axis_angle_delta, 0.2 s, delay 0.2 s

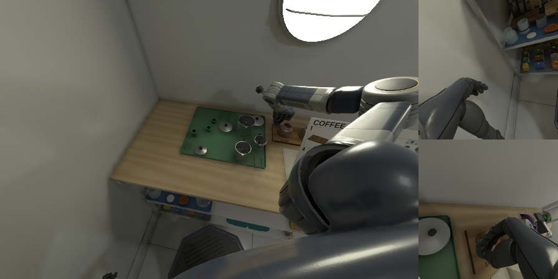R 445 -572 897, -9 -1 -100, 11 -99 0, 2, tips 15 38 124, 24 55 125, 7 54 125, -10 42 57, -22 41 51. L 140 363 602, 0 0 -100, -100 -10 0, 96, tips 15 12 123, 21 -106 124, 4 -106 125, -13 -107 122, -28 -104 102. Base. Camera 99 -32 1456, 55 -25 -80, -41 -91 0

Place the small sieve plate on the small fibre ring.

right position: -1.8 -3.9 1.1; rotation: -0.01 0.01 -1.00 15.0; gripper: 0.0; thumb: 0.1 1.4 -0.5; index: -0.2 -0.8 -0.3; middle: -0.1 -0.5 -0.3; ring: 0.0 0.1 -0.1; little: 0.0 0.0 0.0
left position: 0.0 0.0 0.0; rotation: -0.07 -0.99 -0.11 0.1
base: 0.0 0.0 0.0
